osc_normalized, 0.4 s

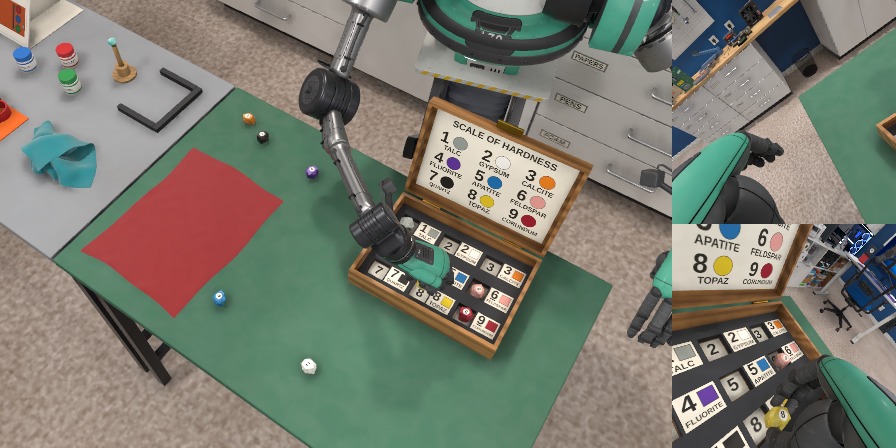R 489 3 72, 1 0 -100, -23 97 -1, 19, tips 15 28 124, 24 62 126, 6 63 125, -10 43 56, -22 41 51. L 503 347 233, 1 0 -100, -98 18 -1, 96, tips 15 12 123, 21 -106 124, 4 -106 125, -13 -107 122, -28 -104 102. Base. Camera 1065 26 1122, -51 -18 -84, -33 95 0

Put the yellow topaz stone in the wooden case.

[0.001, -0.006, -0.172, 0.000, 0.000, 0.000, 0.91, 0.000, 0.000, 0.000, 0.000, 0.000, 0.000, 0.000, 0.000, 0.000, 0.000, 0.000, 0.000, 0.000, 0.000, 0.000, 0.000, 0.000, 0.000, 0.000, 0.000, 0.000, -1.00, 0.000, 0.000, 0.000, 0.000, 0.000, 0.000, 0.000, 0.000, 0.000, 0.000, 0.000, 0.000, 0.000, 0.000, 0.000, 0.000, 0.000, 0.000]
